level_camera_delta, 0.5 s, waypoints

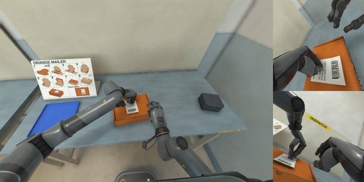R 73 489 314, -20 57 80, 0 -81 58, 17, tips 17 30 123, 25 63 125, 6 64 124, -14 63 121. L -36 550 405, 1 100 2, -74 2 -67, 0, tips 15 -44 122, 24 -50 124, 6 -49 124, -13 -52 121. Base. Camera 1495, 0 73 68, 100 0 0

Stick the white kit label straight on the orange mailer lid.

R511496504500500501501t500499500i500500500m500500500r500500500 L498508500499501501500t505477489i499513493m500506497r500500500 B501500500
